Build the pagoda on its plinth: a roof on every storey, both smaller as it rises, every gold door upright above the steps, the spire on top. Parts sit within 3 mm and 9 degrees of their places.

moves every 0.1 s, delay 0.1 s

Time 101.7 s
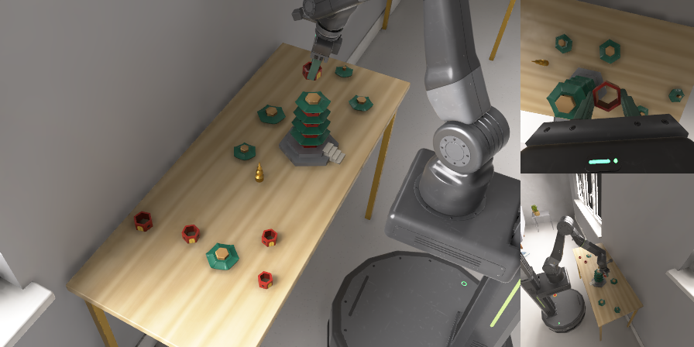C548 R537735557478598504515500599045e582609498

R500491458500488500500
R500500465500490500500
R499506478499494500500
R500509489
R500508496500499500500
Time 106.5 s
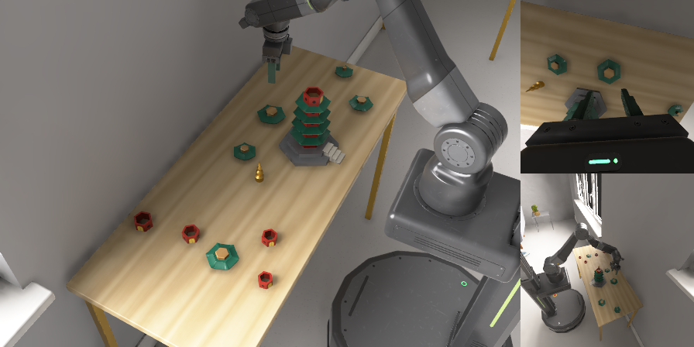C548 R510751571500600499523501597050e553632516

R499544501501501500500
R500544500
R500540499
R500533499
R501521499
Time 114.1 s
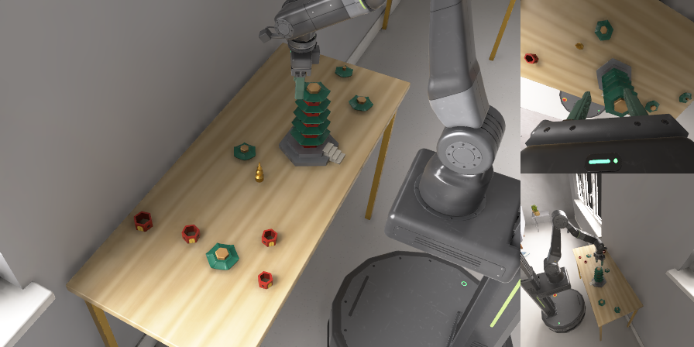C548 R521729529500600500501500600061e573609485

R457517471500503501500
R458519472500503501500
R458520472500503501500
R458520472499503501500
R458520472499503500500
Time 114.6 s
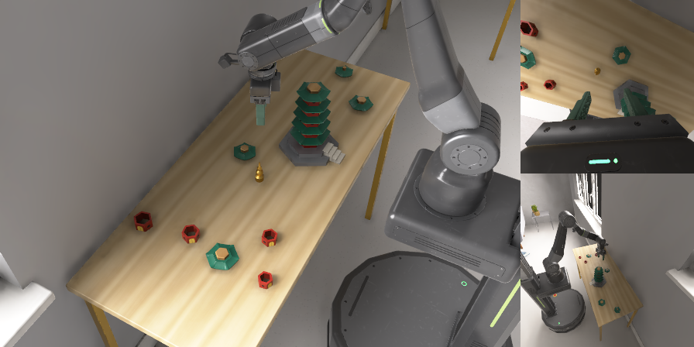C548 R498738514500600501507499600061e555617481

R458520472500503500500
R458520472500503501500
R458520473500503501500
R458520473500503501500
R458520472500503501500
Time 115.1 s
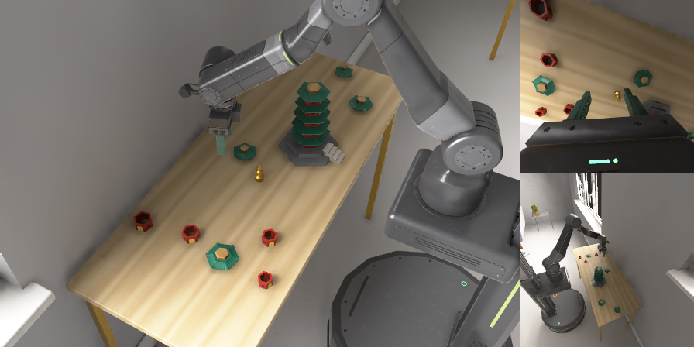C548 R475750499501600500513500599061e538630474

R459520472500503501500
R458520473499503501500
R458520473499503500500
R458520473500503500500
R458520472500503501500
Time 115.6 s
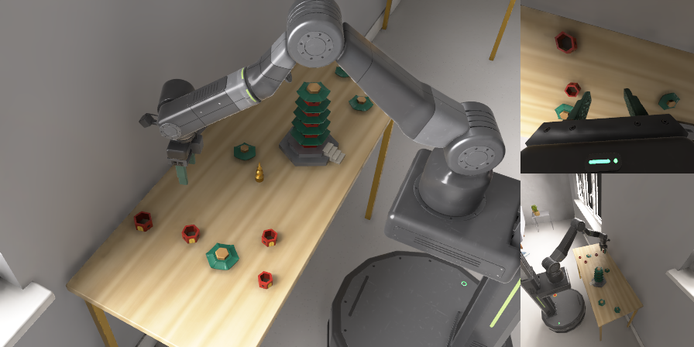C548 R452761484501600500518500598061e523649466

R459520472500503501500
R460520474
R465520478500502501500
R473519482500502501500
R483516489
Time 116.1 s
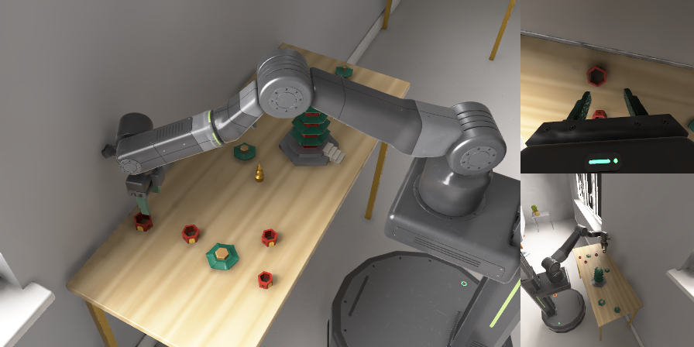C548 R431772470501600501523499597061e512672459

R491513495499501501500
R497509499
R501505500
hold
R501499500
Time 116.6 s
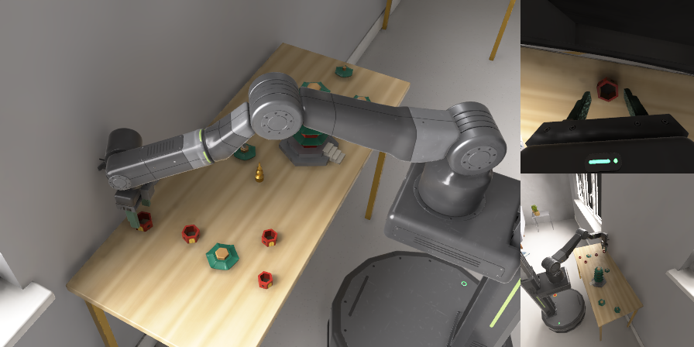C548 R427778468500600500524500597061e510678458

hold
hold
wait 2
R502498501
hold
hold
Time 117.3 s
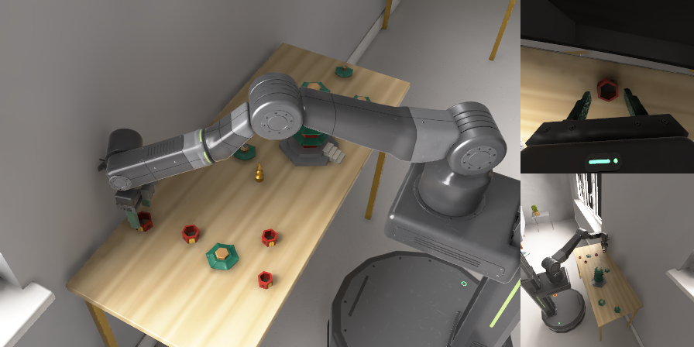C548 R427778468500600500524500597061e510677458

hold
R501504501
R501509501
R501514501
R501515500
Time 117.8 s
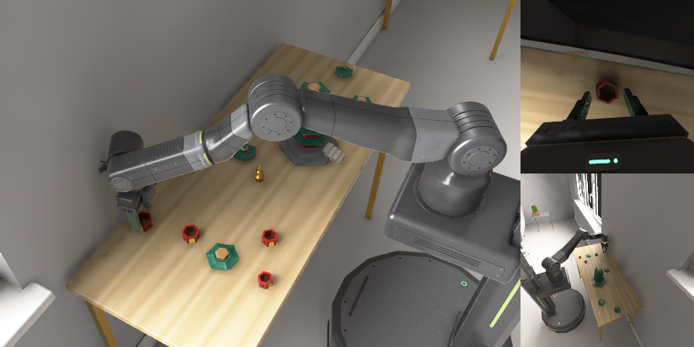C548 R427781468500600500524500597061e509680458

R502513500
R501507500
R501503500
hold
hold
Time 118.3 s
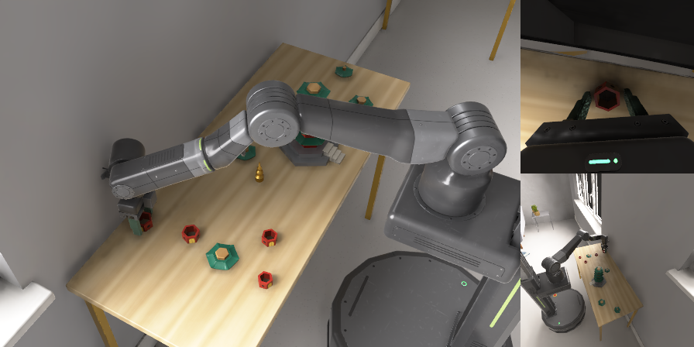C548 R427786468500600500524500597061e509683458

R501499501500500500477
hold
hold
hold
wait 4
R502496500500500500492
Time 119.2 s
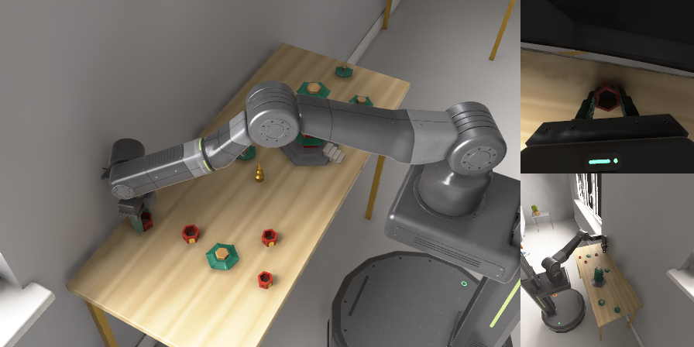C548 R427786468500600500524500597042e509683458

R504493501500499500500
R509487505500497500500
R517481511500495500500
R527475518500491500500
R535474522500488500500
